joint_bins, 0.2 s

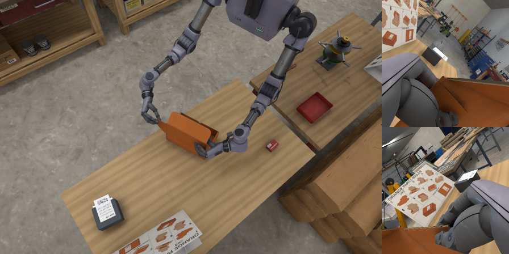R joints 25 9 69 78 -51 6, 648 -145 1004, 11 95 -28, 99 -12 0, 0, tips 14 38 125, 21 53 126, 5 53 126, -11 55 122, -29 53 110. L joints 22 4 71 75 -51 9, 632 98 997, 9 -97 -24, -99 -10 5, 5, tips 15 -25 123, 20 -45 124, 5 -45 124, -11 -51 119, -31 -61 109. Torso joints 589. Base. Camera 1067 305 2190, -38 -22 -90, -58 81 5

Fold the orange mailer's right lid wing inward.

108 123 156 113 144 147 0 130 143 121 128 122 124 128 126 126 128 126 127 128 128 128 128 128 128 128 128 128 0 128 128 128 128 128 128 128 128 128 128 128 128 128 128 128 128 128 128 128
